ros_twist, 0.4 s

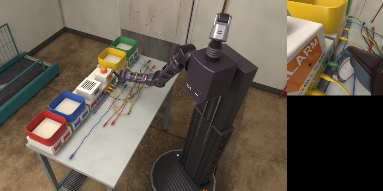R 274 -632 26, 48 -30 -82, -78 -58 -24, 1, tips 12 29 90, 15 48 92, 5 38 53, -8 36 47, -18 35 43. Base. Camera 791 651 1262, -36 -61 -70, -88 48 4

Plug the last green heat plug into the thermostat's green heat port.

twist: {linear: {x: 0.015, y: -0.012, z: 0.004}, angular: {x: 0.00, y: 0.00, z: 0.00}}
gripper: {position: 0.000}
thumb: {thumb_x: -0.001, thumb_y: 0.000, thumb_z: -0.003}
index: {index_x: 0.000, index_y: -0.002, index_z: -0.002}
middle: {middle_x: 0.000, middle_y: 0.000, middle_z: 0.000}
ring: {ring_x: 0.000, ring_y: 0.000, ring_z: 0.000}
little: {little_x: 0.000, little_y: 0.000, little_z: 0.000}
cmd_vel: {linear: {x: -0.001, y: 0.000}, angular: {z: -0.002}}
